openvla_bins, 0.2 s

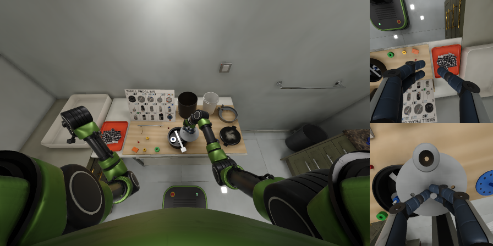R 34 64 963, 1 52 85, 99 14 -9, 0, tips 0 -9 145, 12 4 145, -12 11 147. L -498 71 675, -7 48 88, -98 -21 4, 24, tips 0 21 146, 12 -20 146, -12 -20 146. Base. Head 0 58. Camera 1822, 0 -53 -85

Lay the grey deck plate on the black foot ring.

102 142 119 128 113 102 0 128 129 127 128 127 127 128 127 128 128 128 128 128 128 128 47 128 128 128 128 128 128 128 128 128 128 128 128 128 128
